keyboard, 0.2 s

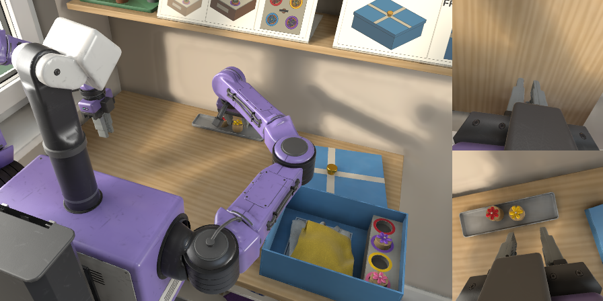R 46 756 1056, 16 90 40, 93 0 -37, 45. L -351 729 964, 8 100 -3, -36 1 -93, 16. Base. Camera 841, 1 64 77, 100 -1 0

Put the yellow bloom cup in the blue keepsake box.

R> a4 f3 w17
